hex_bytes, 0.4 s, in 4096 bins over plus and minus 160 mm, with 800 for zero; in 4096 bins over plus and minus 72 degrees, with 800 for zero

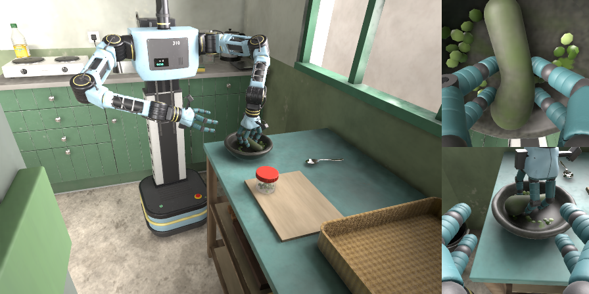R -37 477 1044, 89 32 31, 33 0 -94, 88, tips 19 -52 132, 19 52 131, -19 53 131, -19 -52 131. L 136 580 1062, -4 100 6, -79 0 -61, 25, tips 19 20 130, 19 -21 131, -19 -28 131, -19 25 130. Base. Camera 633, 1 50 87, 100 -2 0

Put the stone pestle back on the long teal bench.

8008008008008008003768008008008008008008008008008008008007C97FB47F7FF7FF890E95800800800800800800800800800800800800800800800
